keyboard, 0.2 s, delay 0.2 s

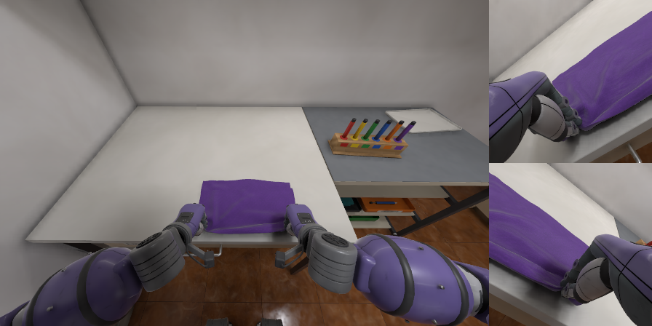R 135 500 183, 0 99 10, 1 -10 99, 0, tips 14 40 125, 22 49 125, 4 50 126, -13 47 122. L -129 500 184, 0 100 10, -2 10 -100, 0, tips 13 -39 125, 24 -47 125, 6 -50 125, -10 -43 55. Base. Head 0 49. Camera 1327, 0 75 66, 100 0 0

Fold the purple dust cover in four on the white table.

R> a1 f1 L> a1 w1
